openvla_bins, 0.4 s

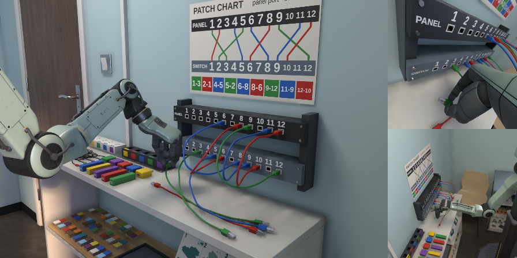R -81 106 1078, 2 93 38, 98 6 -20, 1, tips 19 41 148, 21 70 150, 8 54 76, -14 51 68. Base. Camera 411, 0 -98 -20

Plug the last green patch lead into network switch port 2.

136 107 108 135 215 143 0 128 129 128 128 127 128 128 128 128 128 129 127 128 128 128
